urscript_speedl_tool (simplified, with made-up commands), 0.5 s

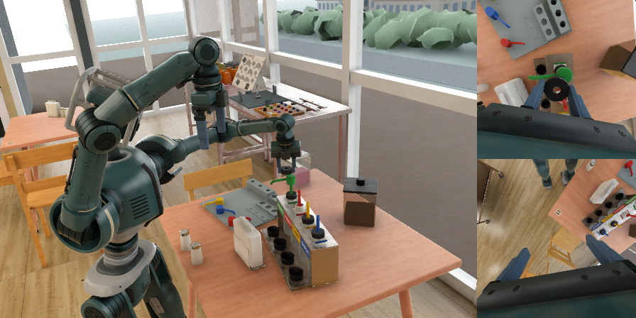R -91 337 976, 0 100 0, 30 0 95, 110. L 133 677 1484, 2 98 20, 99 1 -11, 44. Base. Camera 1804, -3 38 92, 100 8 0

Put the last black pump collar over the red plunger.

right: speedl(in_tool([0.000, 0.000, 0.000, 0.00, 0.00, 0.00]), a=5)
right: rq_move(0)
left: speedl(in_tool([-0.132, 0.080, 0.025, -0.01, 0.00, 0.05]), a=5)
left: rq_move(159)
set_base([0.000, 0.000, 0.000])
